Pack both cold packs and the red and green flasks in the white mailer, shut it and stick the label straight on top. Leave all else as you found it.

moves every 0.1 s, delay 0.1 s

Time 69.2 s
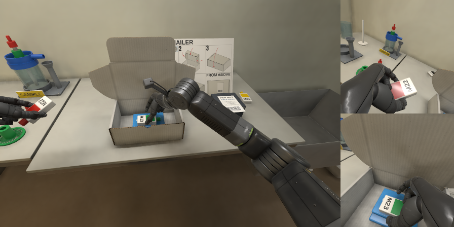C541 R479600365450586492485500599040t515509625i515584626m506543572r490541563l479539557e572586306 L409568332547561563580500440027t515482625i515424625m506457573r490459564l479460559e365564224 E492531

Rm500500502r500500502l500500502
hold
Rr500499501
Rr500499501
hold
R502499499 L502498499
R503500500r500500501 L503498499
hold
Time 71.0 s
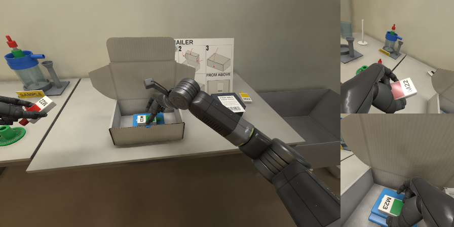C541 R480600365450586492485500599040t515509625i515584626m506543574r490540566l479540559e572586306 L409568332547561563580500440025t515481624i515426625m507457569r490459561l479460556e365564224 E492531

Lm500500497r500499497l500500498
Li501508499m500500497l500500498
Lr500499498l500500498
R501488498 L514501505499504502500
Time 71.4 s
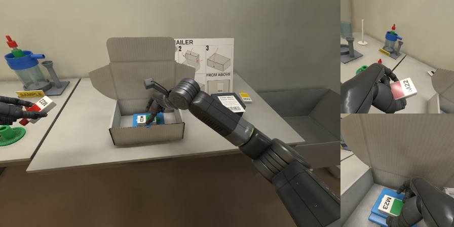C541 R480600365450586492485500599040t515509625i515584626m506543574r490540566l479540559e572586306 L409568332547561563580500440025t515481624i515426625m507456565r490459558l479460553e365564224 E492531

R501469497 L536505516497511505500m500499499r500499499l500499499e508515537
R505456495502497501500t500501500e504478508 L554508525496517507500e516520555
R513456493505492500500t500507500i500494500m500500499r500500499 L560509528496519508500e521518558
R522467494510485500500t500503500i500497500m500501500r500499500 L561509527496519508500e526513557
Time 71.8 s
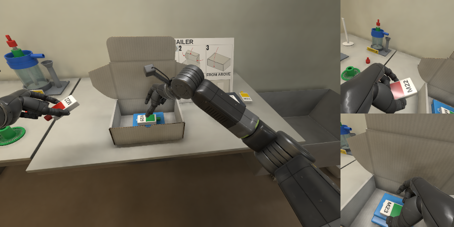C541 R482586363450586492480497598038t515510625i515583626m506543574r490540566l479540559e575578307 L428572341553569549566503425026t515481624i516426625m507456564r490458557l478459552e371571243 E492531

R528485497513479501500t500504500i500496500m500500499r500500499 L560508526495519508500t501491499i501509499r500499499l500500499e529508555
R532498501515475501500t499500500m500500501r500500501 L560509527495519508500t501489498i501511498m500500499e533505553
R533501503516474501500t500502500i500497500m500499500r500501500 L559509527496518508500t501487498i501512498e536502549
R533501503516474500500t501507499i501491499m500500498r500500498l500500499 L560509527496518508500t501486497i501514497e540499547
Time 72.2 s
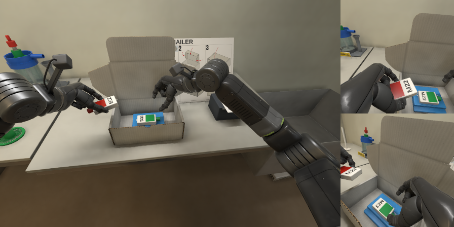C541 R494582364451587494449477583033t515514625i515579626m506543574r490540566l479540559e587579303 L453577352555578528542503409025t515481624i516426625m507456563r490457556l478459551e384573266 E492531

R532501502516475500500t500503500i500498500m500501500r499500500l500499501 L559509526496519508500t501484497i501516497e543495544
R529501502516474501500t500505499i500495499m500501500r500499500l500499500 L553515525497517507500t502482496i502517496e541497537
R525502501516474501500t500501500i500501500m500500501r500500501l501500501 L543524522497513505500
R518503500516473500500t500499500i500499500 L528534517498509503500
